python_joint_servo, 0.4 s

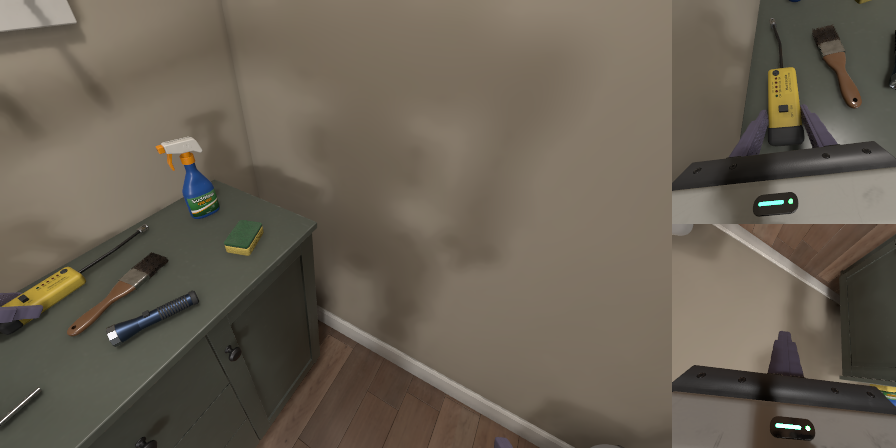R joints -48 -5 5 128 11 -28 -15, 328 -251 759, 79 0 -61, 0 100 0, 0. L joints 27 80 -53 47 148 -52 -84, 457 671 844, 63 -23 -74, -34 -94 0, 61. Torso joints 388. Base. Head 6 40. Camera 154 8 1366, 76 8 -64, 10 -100 0
right.servo_j([-0.834, -0.092, 0.083, 2.231, 0.200, -0.495, -0.255])
right.gripper.move(0.000)
left.servo_j([0.475, 1.396, -0.917, 0.823, 2.577, -0.899, -1.467])
left.gripper.move(0.061)
torso.move(0.388)
base.move(0.000, 0.000, 0.000)
head.move(0.099, 0.700)

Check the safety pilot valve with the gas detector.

right.servo_j([-0.835, -0.091, 0.083, 2.231, 0.201, -0.493, -0.254])
left.servo_j([0.473, 1.460, -0.909, 0.896, 2.572, -0.896, -1.420])
left.gripper.move(0.051)
